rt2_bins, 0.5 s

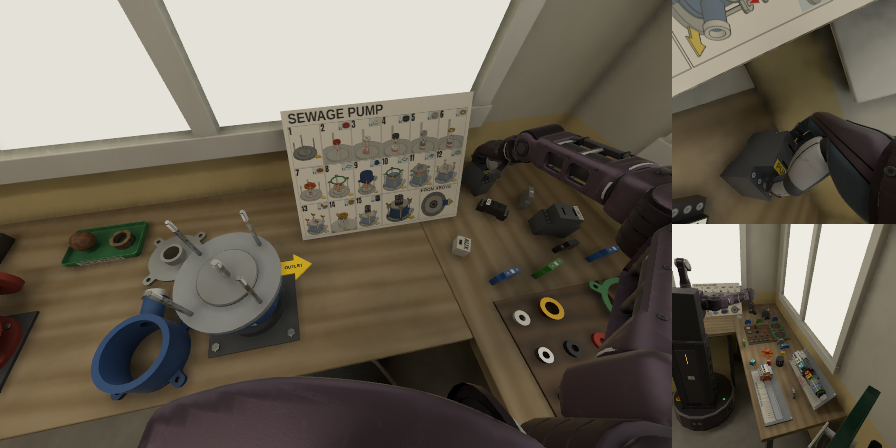R 657 -363 65, 14 -31 -94, 91 42 0, 31, tips 13 10 105, 13 69 105, 5 37 60, -8 34 53, -18 33 48. Base. Camera 122 3 538, 56 5 -83, 8 -100 0

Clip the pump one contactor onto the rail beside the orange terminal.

0 111 134 176 128 128 128 205 128 130 128 128 126 128 128 128 125 128 128 126 128 128 125 128 128 128
